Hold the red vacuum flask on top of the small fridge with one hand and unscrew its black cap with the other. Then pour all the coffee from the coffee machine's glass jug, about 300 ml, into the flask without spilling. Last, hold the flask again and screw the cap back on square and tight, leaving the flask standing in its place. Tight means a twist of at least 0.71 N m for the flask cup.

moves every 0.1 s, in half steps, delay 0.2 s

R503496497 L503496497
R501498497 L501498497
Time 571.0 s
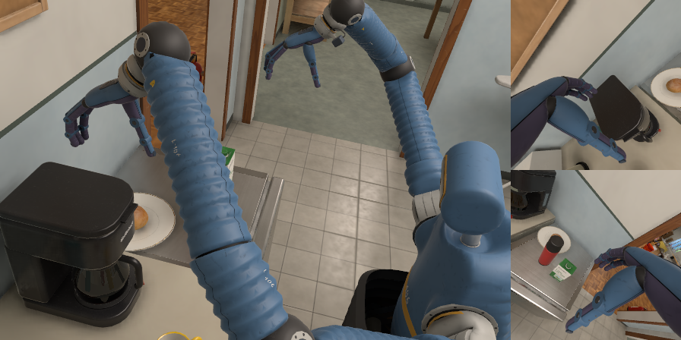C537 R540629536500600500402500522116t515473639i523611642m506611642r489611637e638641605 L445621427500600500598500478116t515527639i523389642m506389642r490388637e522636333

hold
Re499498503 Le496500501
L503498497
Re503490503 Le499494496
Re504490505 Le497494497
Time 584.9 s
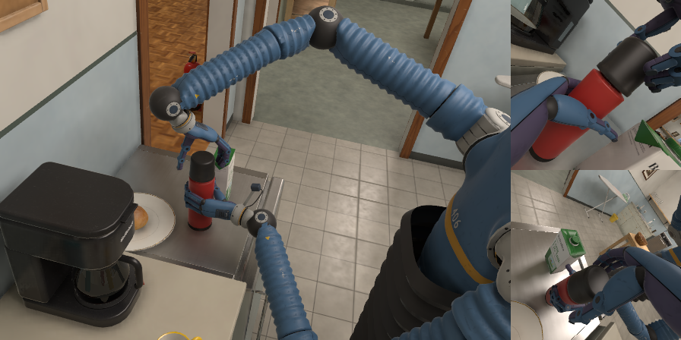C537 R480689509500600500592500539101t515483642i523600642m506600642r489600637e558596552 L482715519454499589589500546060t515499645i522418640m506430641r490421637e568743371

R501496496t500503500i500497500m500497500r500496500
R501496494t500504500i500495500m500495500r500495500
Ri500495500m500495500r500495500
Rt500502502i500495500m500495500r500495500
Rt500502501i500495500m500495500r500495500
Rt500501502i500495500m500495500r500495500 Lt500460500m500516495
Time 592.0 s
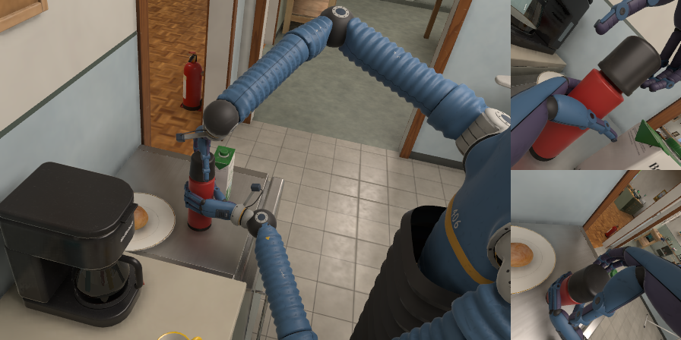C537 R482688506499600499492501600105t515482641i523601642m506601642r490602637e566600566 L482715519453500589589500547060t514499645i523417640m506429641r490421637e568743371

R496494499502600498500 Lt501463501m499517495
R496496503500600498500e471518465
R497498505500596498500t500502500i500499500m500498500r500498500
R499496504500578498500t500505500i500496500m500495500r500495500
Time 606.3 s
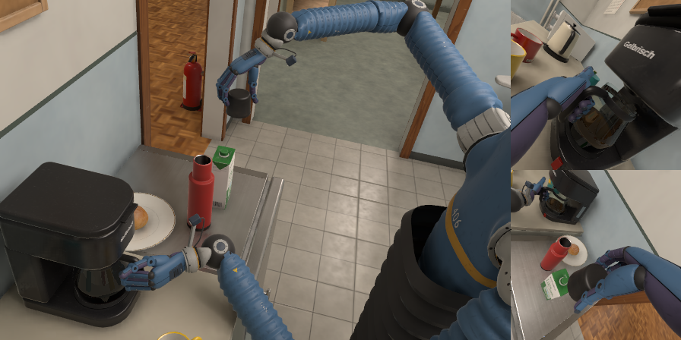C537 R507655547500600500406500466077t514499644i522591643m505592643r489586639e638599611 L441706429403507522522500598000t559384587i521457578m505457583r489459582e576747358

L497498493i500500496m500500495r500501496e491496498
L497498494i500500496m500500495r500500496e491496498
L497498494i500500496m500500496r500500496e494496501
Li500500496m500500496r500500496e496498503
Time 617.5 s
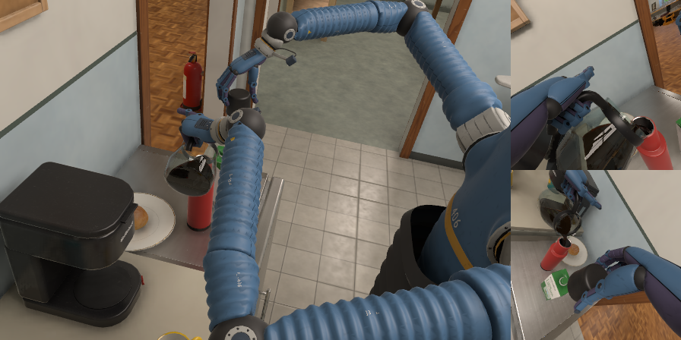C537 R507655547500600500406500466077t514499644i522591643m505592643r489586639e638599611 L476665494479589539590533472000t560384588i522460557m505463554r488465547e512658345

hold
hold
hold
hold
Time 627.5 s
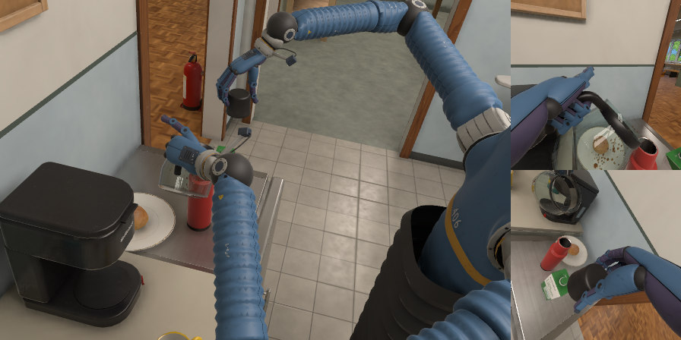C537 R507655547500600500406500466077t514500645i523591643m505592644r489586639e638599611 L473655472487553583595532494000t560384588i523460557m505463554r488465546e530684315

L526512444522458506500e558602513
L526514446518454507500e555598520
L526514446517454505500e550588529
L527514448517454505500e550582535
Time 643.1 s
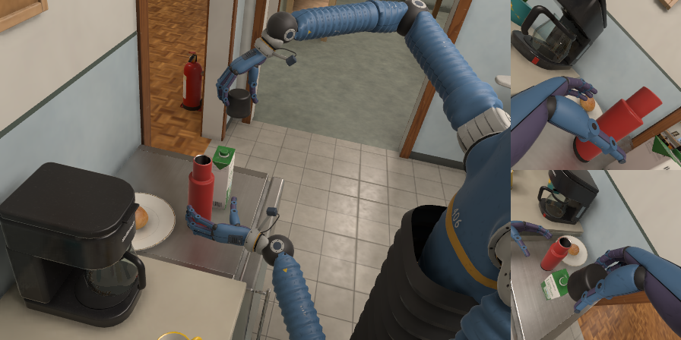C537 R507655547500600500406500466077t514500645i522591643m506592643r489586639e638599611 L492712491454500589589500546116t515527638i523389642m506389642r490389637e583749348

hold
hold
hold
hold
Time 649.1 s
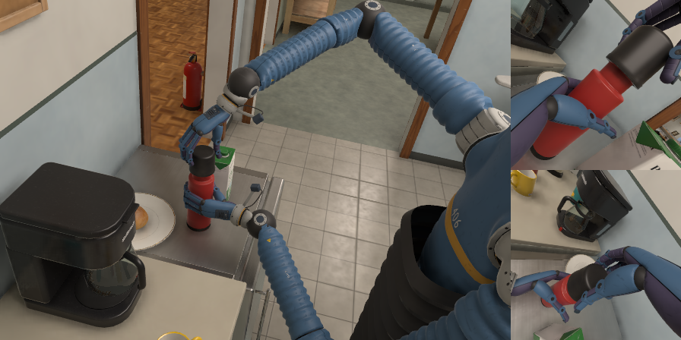C537 R484685510496600500415497447077t514500645i522591643m506592643r489586639e599601595 L482715518454500589589500546057t514493647i523416640m506427641r489419637e581749378

R503504495
hold
hold
R502498498500512500500 Lt500469499i499520499m500511497r501508500
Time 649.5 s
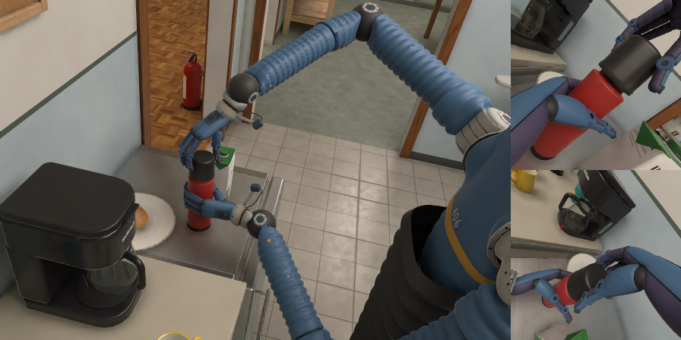C537 R485688510496600500415496448077t514499645i522591643m506592643r489586639e599602595 L482715518454500589589500546057t514493647i523416640m506427641r489419637e581749378

R501498496500526500500
R503498493500542500500
R502498491500554500500 Lt500467501m500511498
R502498491502570500500e473520489
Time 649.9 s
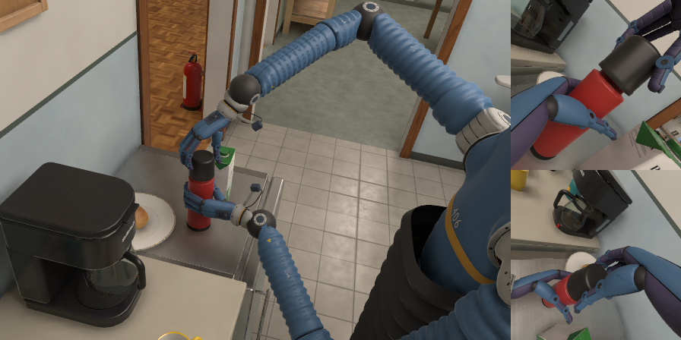C537 R485688509496600500409496459077t514499645i523591643m506592643r489586639e598600594 L482715518454500589589500546061t514497645i523415640m506426641r489418638e581749378

R500498490502584500500
R498498490502592500500
R498500488502596500500 Lt500468500i499521499
R498498488502598500500e424490433
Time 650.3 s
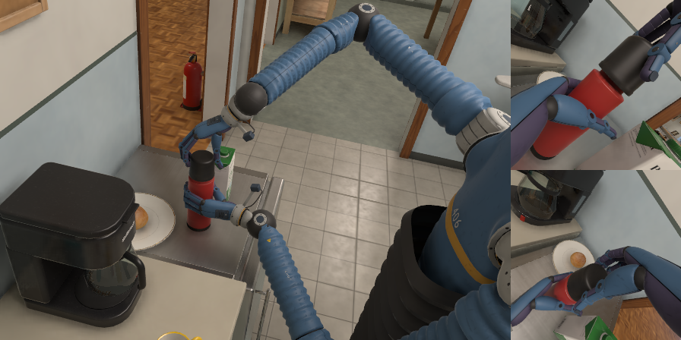C537 R485688508497600501401497511077t514499645i523591643m506592643r489586639e590602590 L482715518454500589589500546058t514494646i523416640m506426642r490418638e581749378

R496498491504600499500e421490426
R495500493504600499500e422496423
R495500495502600498500e427490418
R495498497502598498500
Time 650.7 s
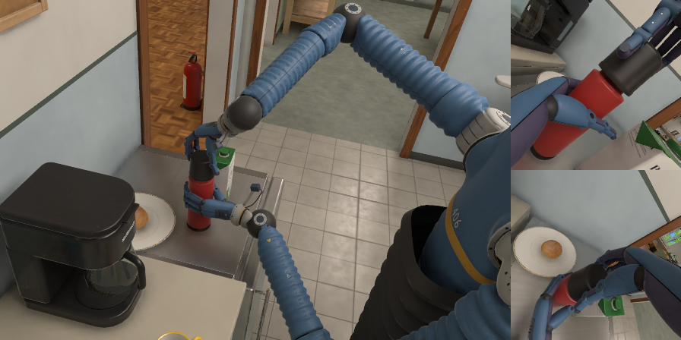C537 R484688507498600503432496574077t514499645i523591643m506592643r489586639e576600576 L482715518454500589589500546058t514495646i523415641m506426642r490418638e581749378

R495500497504598497500e439506426
R494500499502598498500e446480419
R494500501502600498500e452478422
R496498501502600498500e461486432
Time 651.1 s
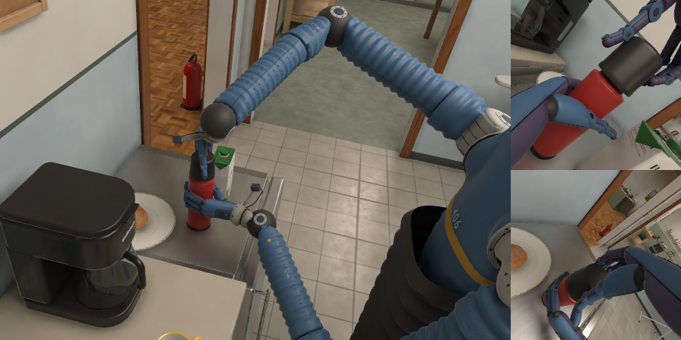C537 R482688506501600503497497600077t514499645i523591643m506592643r489586639e564597561 L482715518454500589589500546059t514495646i523415641m506427642r490418638e581750378

R496500503499598496500e466510451
R497498505500594498500
R499498504500588498500
R501498504500572498500
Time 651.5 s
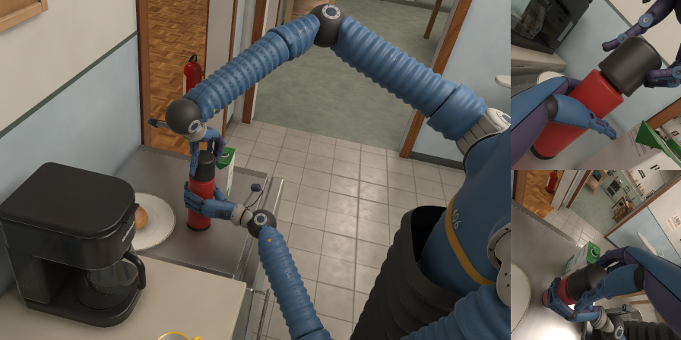C537 R480688507503600502564497577077t514499645i523591643m506592643r489586639e558596552 L482715518454500589589500546059t514495646i523416641m506427642r490418638e581749378

R503498504500552498500t502527503i499477498m500488499r500497499
R504498499500528498500t501509502i500492500m500496500r500499500
Rt500499501i500501500m500501500r500501500
Lt501467500i499520499m500510498
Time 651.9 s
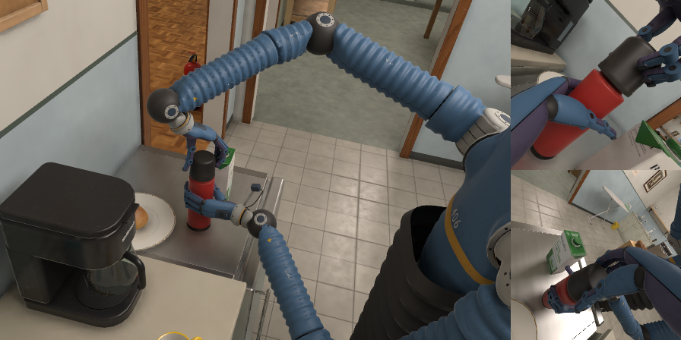C537 R480688508504600500592496539077t514499645i524591643m506592644r489585639e557601553 L482715518454500589589500546059t514495646i523416641m506427642r490418638e581750378

Rt500500499i499502500m500502500r500502500
Rt500499498m500502500r500502500
Rt500498498i500504500m500504500r500504500
Rt501491498i500507499m500507499r500508500
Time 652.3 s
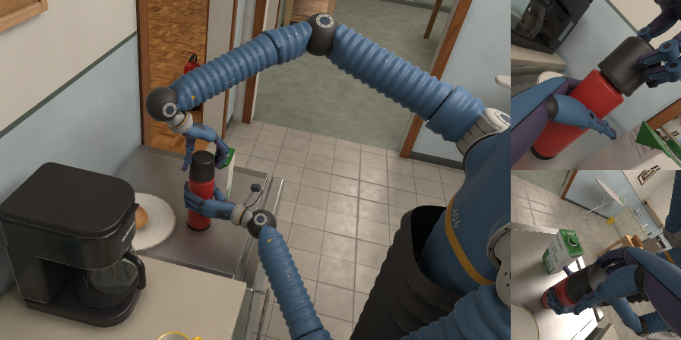C537 R480688508505600500592496539084t513494643i523593643m506594644r489587639e557601553 L482715518454500589589500546059t514495646i523415641m506426642r490418638e581750378

Rt501484497i500510499m500510499r500514499
Rt502482496i500511500m500511499r500518499
Rt501487497i500511500m500510499r500516499
hold
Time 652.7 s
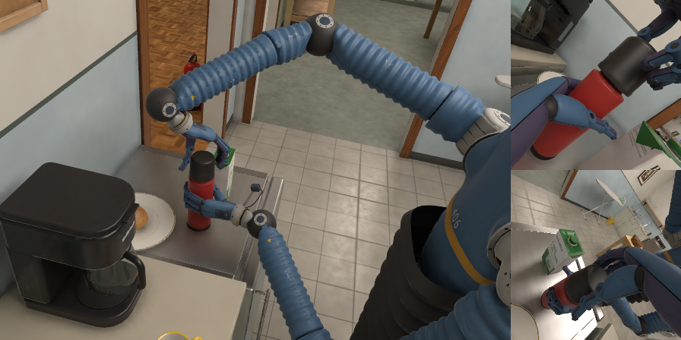C537 R480689508505600500592495539110t515479640i523604643m506605643r489603638e557601553 L482715518454500589589500546059t514495646i523415641m506426642r490419638e581750378

hold
Rm500501500
hold
Lt501467500r500507500
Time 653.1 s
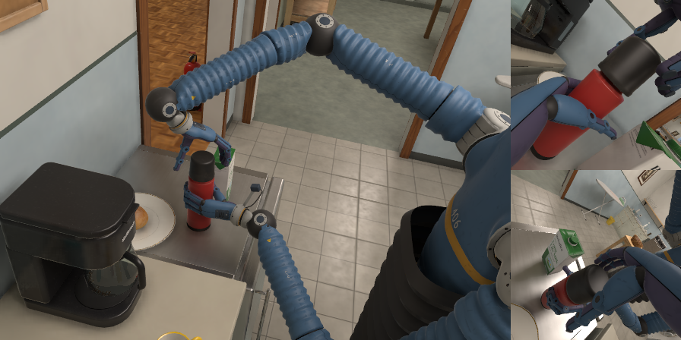C537 R480689508505600500592496539116t515473639i523611643m506611642r489612638e557601553 L482715518454500589589500546059t514495646i523415641m506426642r490418638e581750378

hold
hold
hold
hold
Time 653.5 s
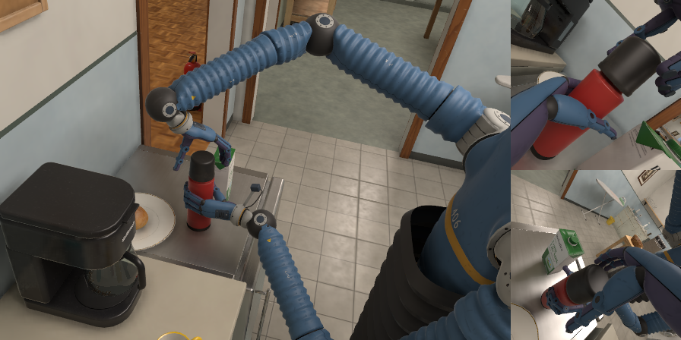C537 R480689508505600500592496539116t515473639i523611643m506611642r489612638e557601553 L482715518454500589589500546059t514495646i523415641m506426642r489418638e581750378

R502496498500498502500t500502501i500499500m500498500r500498500
R501496496499480506500t500505502i500495500m500495500r500495500e499492496
R503496495500458508500
R507494493499432506500t500504502i500496500m500495500r500496500
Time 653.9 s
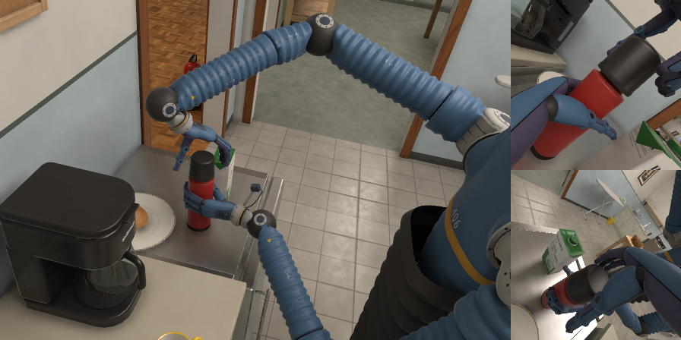C537 R480689508504600500591497541116t515474639i523610643m506610642r489611638e558600553 L482715518454500589589500546059t515495646i523415641m506426642r489418638e581749378

R507496493500412502500t500505501i500496500m500495500r500496500e511476502
R507496493500402502500i500496500r500496500e515468505
R509496492500400502500t500503501i500499500m500499500r500496500
R511496494500400500500t500511502i500495500m500497500
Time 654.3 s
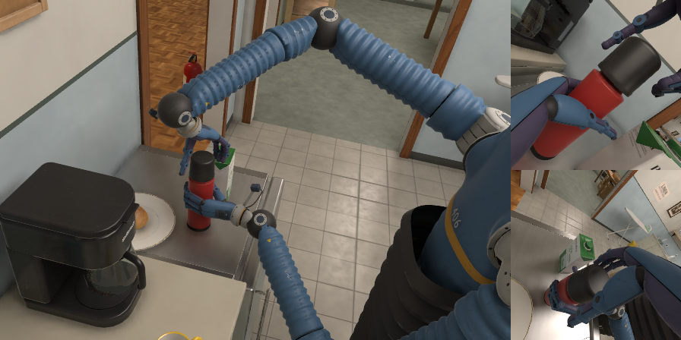C537 R480689507501600500558500582107t515481641i523603643m506603642r489605638e561593555 L482715518454500589589500546059t515495646i523415641m506426642r489418638e581749378

R509496496500402500500t499500500i500501500m500499500
R510496498500402502500t500505501i500497500m500498500e541482545
R510496498500402502500t500494498i500501500m500501500e547486552
R510496500500400502500e555494563
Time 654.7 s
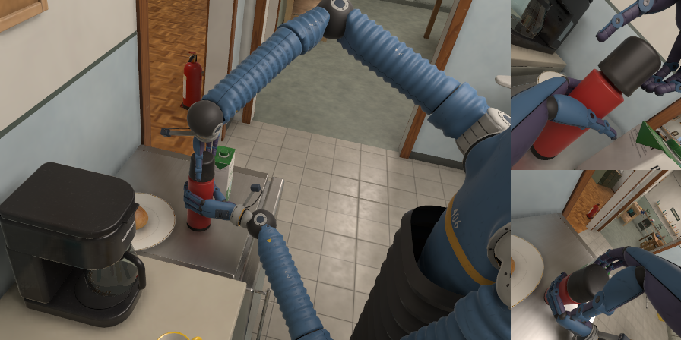C537 R482689507501600500488500599099t515486643i523601643m506600642r489602638e569588563 L482715518454500589589500546059t515495646i523415641m506426642r489418638e581750378

R508496500498400500500e561506572
R509496502498402500500e563516573
R509496504498402500500e565522573
R507496505498402500500e564526569
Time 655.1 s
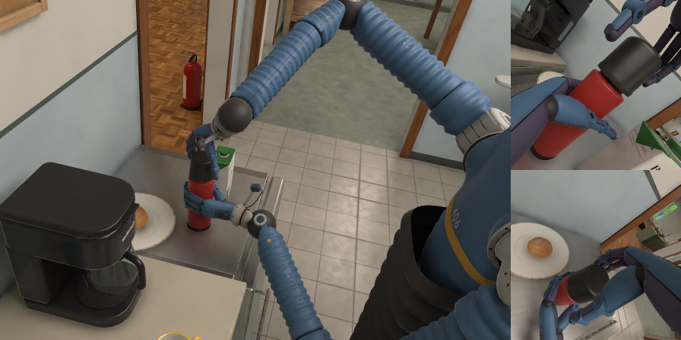C537 R484689507501600501424500566103t515482641i523601643m506601642r489602638e581588576 L482715518454500589589500546059t515495646i523415641m506426642r489418638e581749378

R505496505496404501500
R501496506496414501500e542508537
R501496504496428501500
R498494502496436501500t500502500m500499500
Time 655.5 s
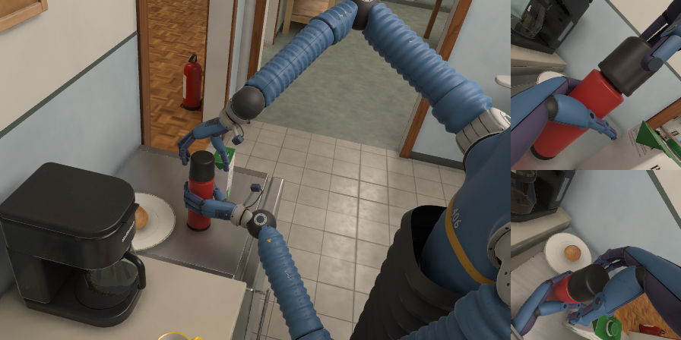C537 R485689508501600501400501500104t515482641i523601643m506601642r489602638e593590587 L482715518454500589589500546059t515495646i523415641m506426642r489418638e581750378

R500498502496444501500t500506501i500496500m500495500r500496500e513544526
R499496504498450500500t500505503e510560529
R501498504498468498500t500504501i500496500m500495500r500496500
Rt500501501i500496500m500495500r500496500
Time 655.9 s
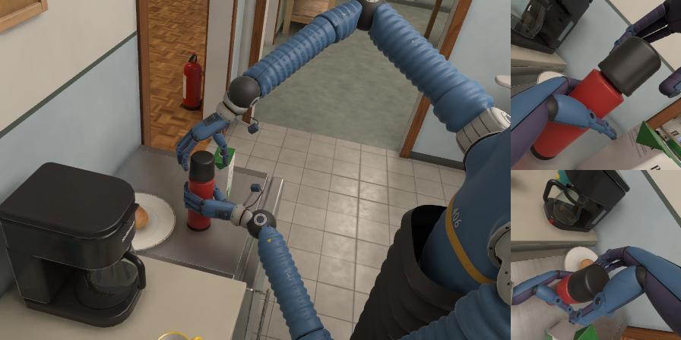C537 R484688509500600501410500456097t515486642i523599643m506598642r489599638e596596592 L482715518454500589589500546059t515495646i523415641m506426642r489418638e581749378

Rt500498498i500496500m500495500r500496500
Rt500499499i500496500m500495500r500495500
Rt500502501i500496500m500499500r500495500
Rt500506499i500496500m500501500r500495500
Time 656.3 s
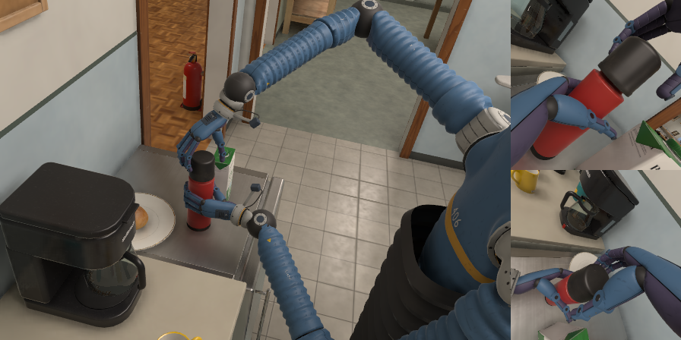C537 R484688510500600500415500447091t515487642i523594643m506593642r489594638e597598593 L482715518454500589589500546059t514495646i523415641m506426642r489418638e581749378

Rt500506499i500496500m500501500r500495500
Ri500501500r500495500
Rr500495500
Rt500504499r500495500
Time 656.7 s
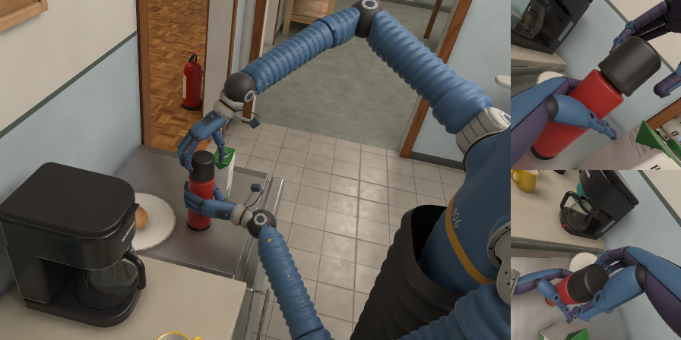C537 R484688510500600500415500448087t515490644i523591642m506593642r489588638e597598593 L482715518454500589589500546059t514495646i523415641m506426642r489418638e581749378

Rt500505503i500495500m500497500r500502500
Rt500523506i499485499m500492499
Rt501540505i499475497m500487498
Rt501544503i498472496m500485498r500496499
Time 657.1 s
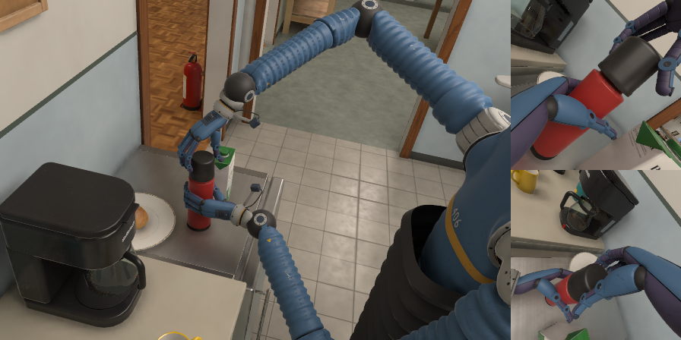C537 R484688510500600500415500448082t515495644i523591642m506592642r489587638e597598593 L482715518454500589589500546059t515495646i523415641m506426642r489418638e581749378

R501496496500502500500i498471496m500484498r500493499
R501498496500512500500i498470495m500482497
R503500495502524500500t501536499r501498500
R503500493502540498500r501500500e491506496
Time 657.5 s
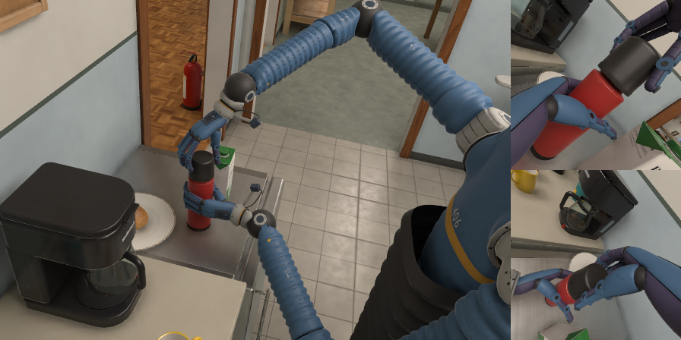C537 R484688509500600499414499449072t515505647i523591642m506592642r489586637e597598593 L482715518454500589589499546059t515495646i523415641m506426642r489418638e581749378

R502500491502556498500e485516495
R500500492502572498500t503538501r500494499e477532494
R500500490502584498500e462524481
R500500490502594498500e446506461
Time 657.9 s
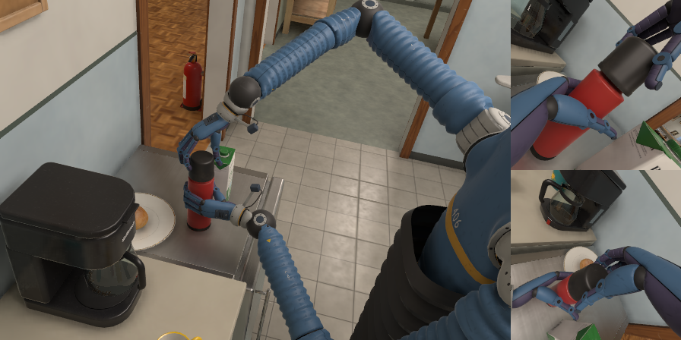C537 R485688509500600499402500480077t513500644i524591642m506593642r490587637e595600593 L482715518454500589589499546059t515495646i523415641m506426642r489418638e581749378

R498500488504600497500t504539502m500483497r500497500e432490444
R496500489504604497500e424484431
R494500491504606497500
R495500493502606498500
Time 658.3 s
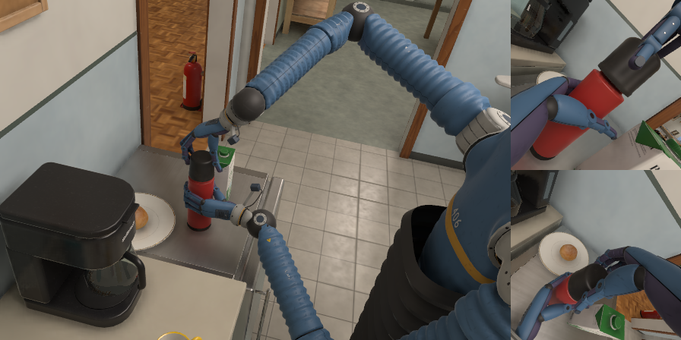C537 R484689507499600499411500546077t514499644i524591642m506593642r489586637e583599583 L482715518454500589589500546059t515495646i523415641m506426642r489418638e581749378

R495500495501606496500e428496422
R493500497501606496500e432496419
R493500497501604496500t504538502i497470496
R496500499501600496500e449508436
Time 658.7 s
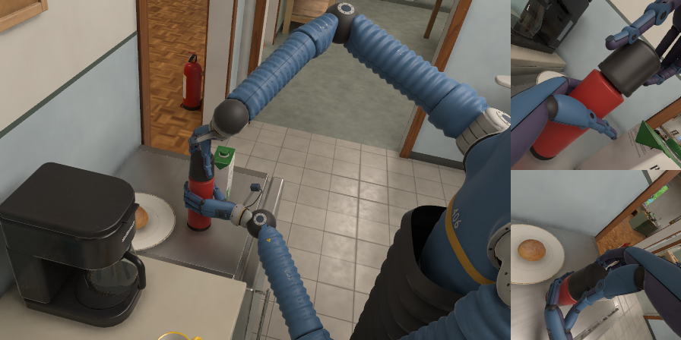C537 R482689507499600499469500595077t514500645i524591642m506593642r489587637e569597568 L482715519454500589589500546059t515495646i523415641m506427642r489418638e581749378

R496500501500594498500e458498441
R496500501500584498500e468498451
R498500502500576498500e475510466
R498500502500568498500
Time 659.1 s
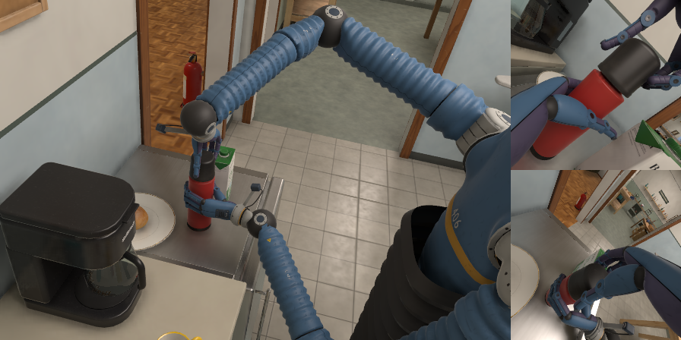C537 R481689507499600500538500593076t516501645i524591642m506593642r489586637e561596557 L482715519454500589589500546059t515495646i523415641m506427642r489418638e581749378

R500500502498560498500
R500500500498550498500t508536501i495470495m498482497r501495500
R502500500498542500500t511536502r501494500 Lm500509498
R502500498498534500500
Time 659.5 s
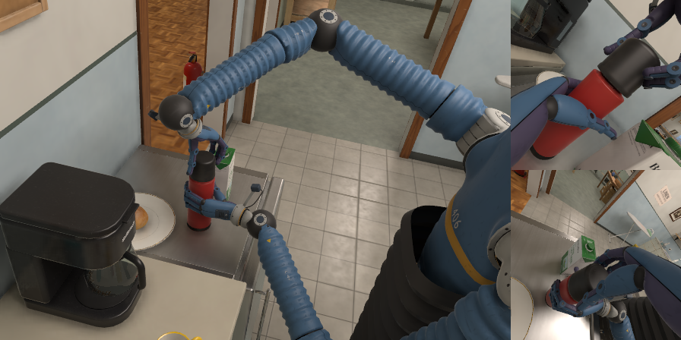C537 R480689508500600501575499567076t509501645i526591643m508593642r489587637e558600554 L482715519455500589589500545059t514495646i523415641m506427642r489418638e581749377

R504498497496528499500t514536502r500493500
R504498497496520499500t515536502
Rt516536502r500494500
Rt517536502r500496500
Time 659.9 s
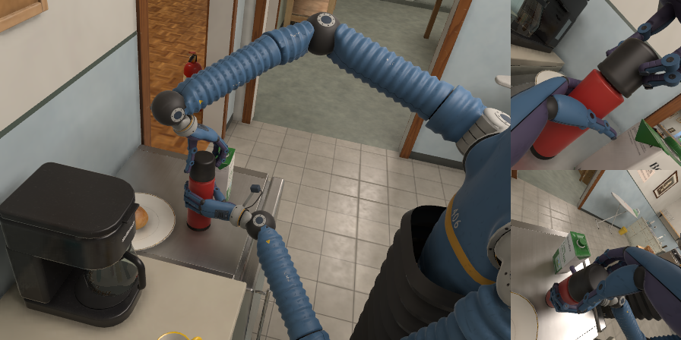C537 R480689508500600501586499552076t509500644i526590643m508593642r490587638e558601555 L482715518457499590590500543059t514495646i523415641m506427642r489418638e580749377

hold
Rt514530502i495474496m498485498r500497500 Lt501471501i499518499m500507498r500506499
Rt505514502i497489499m499494499r500499500 Lt500488501i499507500m500503499r500503500
Rt499501501i499500500m500501500r500501500 Lt500501500i500500501m500500501r500500501
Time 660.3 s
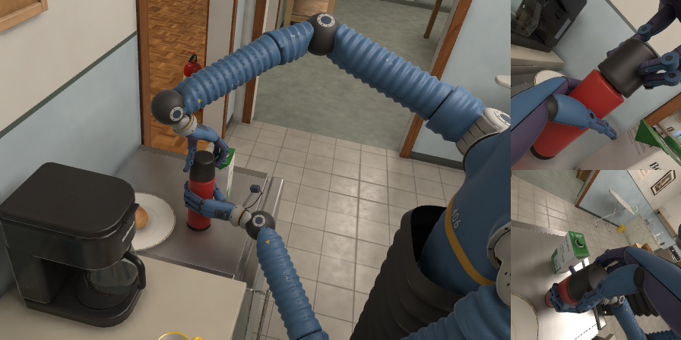C537 R480689508500600501586499551077t512500645i526590643m507592642r490586638e558601555 L482715519457499590590500543059t514495646i523415641m506427642r489418638e580749376

Ri500501500 Lt500501500i500499500m500499500r500499500
Rt500502500m500501500r500501500 Lt500499499r500499500
Rt501500499i500501500m500501500r500501500 Lt500499498i500500499m500499499r500499499
Rt501499499i500502500m500502500r500503500 Lt500500498i500499500m500498500r500498500
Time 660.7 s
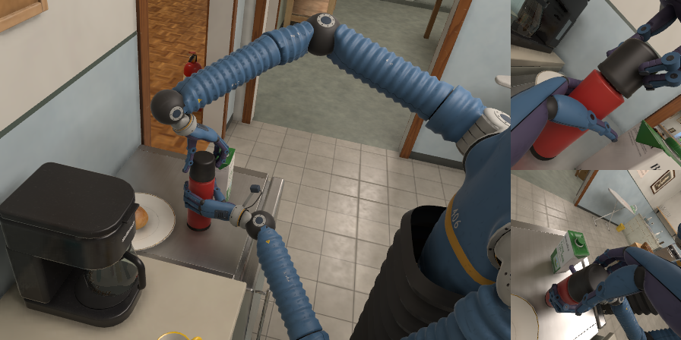C537 R480689508501600501587499550080t510498645i526592643m507594642r490587638e558602555 L482715518455500590590500545065t514499646i523413641m506426643r489417639e581749377

Rt502494498i499507500m500505500r500507500 Lt500504499i500494501m500493500r500493500
Rt504484497i498512500m499508500r500513500 Lt500514498i500490501m500485499r500486499
Rt505480496i498512500m499510500r500516499 Lt501519496i500486500m500480498r500481498
Rt504484497i498510500m499511500r500515499 Lt501519495i500488500m500480499r500486499
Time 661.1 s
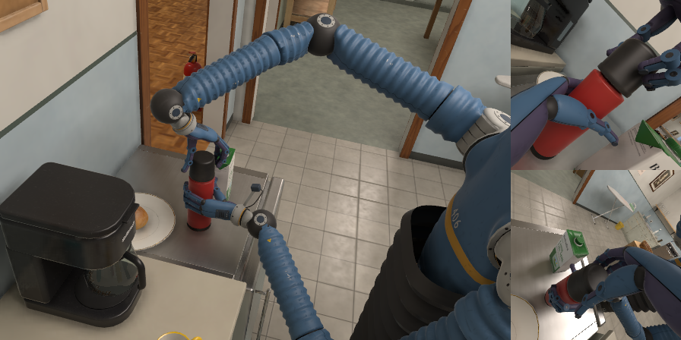C537 R480689508501600500588500548091t511491642i526597643m507598642r489593638e558602555 L482715518454500589589500546077t514506643i523408642m506420643r489411639e581750378

Rt501492498i499507500r500510499 Lt501511497i500491500m500483500r500490500
Rr500505500 Lt500506499i500493501m500487501r500492500
Li500495500m500492500
Rm500501500
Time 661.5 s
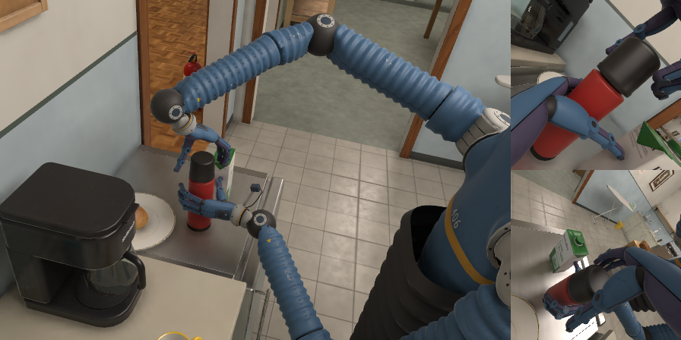C537 R480689508501600500588500548116t515473639i524611643m506610642r489611637e558602555 L482715518454500589589500546116t515526639i523391642m506393642r489391637e581750378

Lt500502499
hold
hold
L500496498
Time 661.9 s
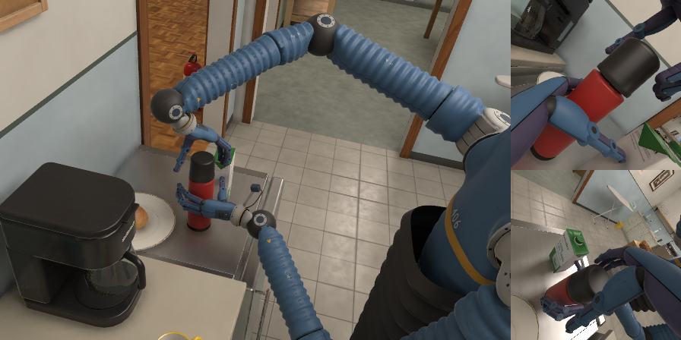C537 R480689508501600500588500548116t515473639i524611643m506611642r489612637e558602555 L482715518454500589589500546116t515527639i523389642m506389642r489388637e581749378

hold
hold
hold
R502494498
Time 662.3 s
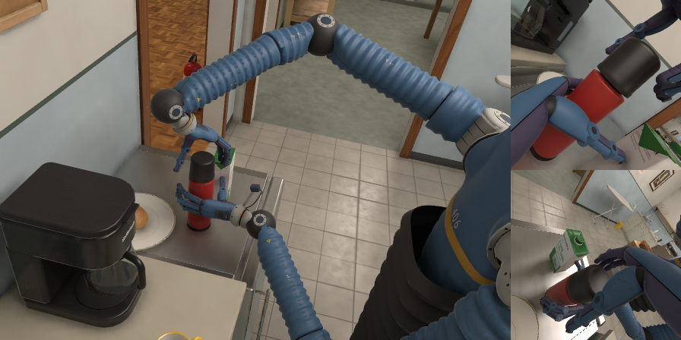C537 R480689508501600500588500548116t515473639i524611643m506611642r489612637e558602555 L482715518454500589589500546116t515528638i523389642m506389642r489388637e581749378

R502478498e498488490 L500496498
R502454498e501464484 Lt500499500
R504432497e506442478 Lt500498501
R508420498e511444486 L502496498t500496501
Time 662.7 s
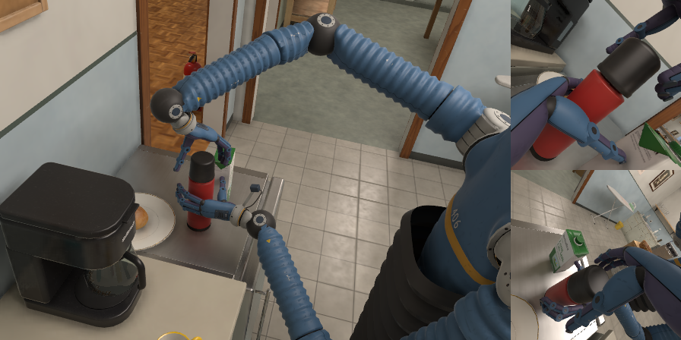C537 R480687508501600500588500548116t515473639i524611643m506611642r489612637e559598554 L481715518454500589589500546116t515529638i523389642m506389642r489388637e581750378

R519418504 L506496480t501496502
R531422514 L512496457t501496501e508506466
R543428520 L522494435t500501500e511508441
R551436523 L530490423e517508430
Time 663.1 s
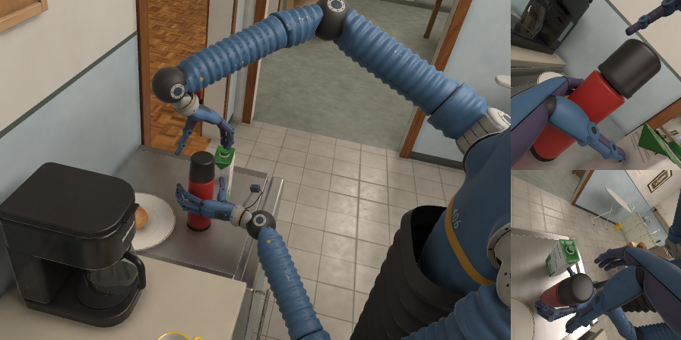C537 R483669510500600500588500548116t515473639i524611643m506611642r489612637e564586556 L483716514454500589589500546116t515524640i523389642m506389642r489388637e582750374

R550446519e539460523 L535486418t500503499e522510424
R542454516e534450508 L539484417e524508424
R526470509e520466498 L540482419e524504424
R511486502 L540482421e525502426
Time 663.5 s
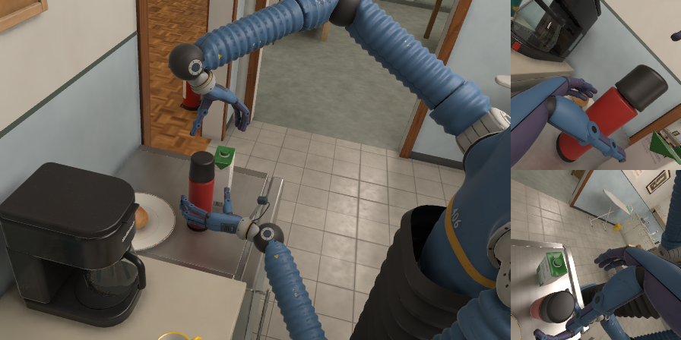C537 R492659514500600500588500548116t515473639i524611643m506611642r489612637e574576561 L488714500454500589589500546116t515527639i523389642m506389642r489388637e586752358

L535484430e524500434
L530488443e520498445
L520490466
hold
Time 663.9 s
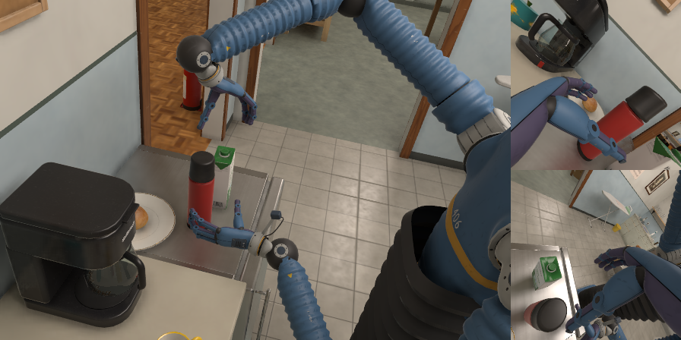C537 R494657515501600500588500548116t515473639i524611643m506611642r489612637e575574561 L496711484454500589589500546116t515527639i523389642m506389642r489388637e591752343

R504496499
hold
hold
L502496498
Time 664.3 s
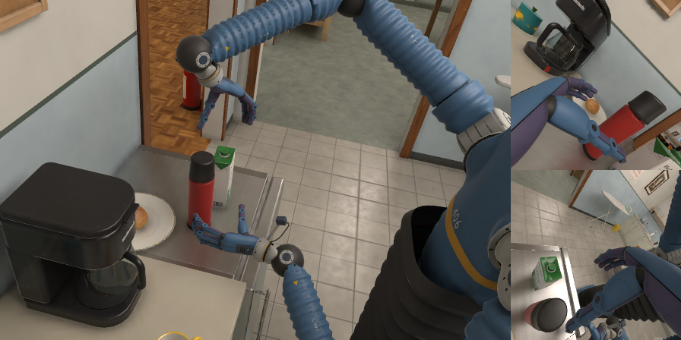C537 R494657515501600500588500548116t515473639i524611643m506611642r489612637e575574561 L498711481454500589589500546116t515527639i523389642m506389642r489388637e592752342

hold
hold
hold
R502496498
